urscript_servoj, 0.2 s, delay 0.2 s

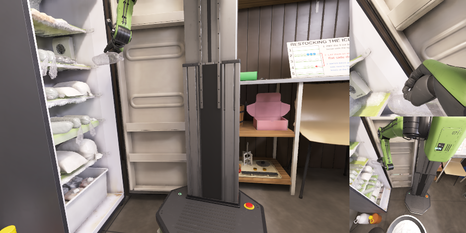R joints -65 51 109 -114 -129, -61 -574 1065, -1 -94 -35, -99 -4 15, 0, tips 15 48 122, 21 56 124, 3 59 125, -13 60 121. Torso joints 913. Base. Camera 818 150 882, -92 -35 -19, -35 94 -5
servoj([-1.1364, 0.8867, 1.9098, -1.9924, -2.2492])
rq_move(255)
set_thumb([0.015, 0.048, 0.122])
set_index([0.021, 0.056, 0.124])
set_middle([0.003, 0.059, 0.125])
set_ring([-0.013, 0.060, 0.121])
set_torso([0.913])
set_base([0.000, 0.000, 0.0000])

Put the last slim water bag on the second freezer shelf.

servoj([-1.1362, 0.8856, 1.9126, -1.9965, -2.2460])
set_thumb([0.018, 0.061, 0.115])
set_index([0.020, 0.049, 0.121])
set_middle([0.004, 0.054, 0.123])
set_ring([-0.013, 0.060, 0.120])
set_base([0.000, 0.000, 0.0001])
